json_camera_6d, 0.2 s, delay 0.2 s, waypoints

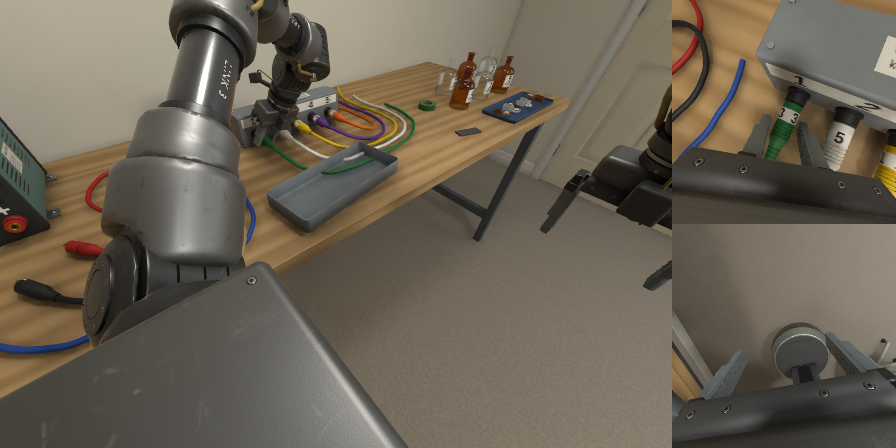R 344 33 363, 0 72 70, 62 55 -57, 110. L -199 -235 773, -48 52 70, 62 -37 69, 37. Camera 1227, 0 -72 -70
{"right": {"position": [0.344, 0.033, 0.363], "rotation": [0.787, -0.430, 0.442, 0.617, 0.547, -0.566], "gripper": 0.110}, "left": {"position": [-0.199, -0.235, 0.773], "rotation": [-0.621, -0.771, 0.143, 0.618, -0.368, 0.695], "gripper": 0.037}}

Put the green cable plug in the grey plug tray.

{"right": {"position": [0.344, 0.033, 0.362], "rotation": [0.787, -0.430, 0.443, 0.617, 0.548, -0.565], "gripper": 0.110}, "left": {"position": [-0.199, -0.235, 0.774], "rotation": [-0.393, -0.891, 0.229, 0.679, -0.113, 0.726], "gripper": 0.032}}
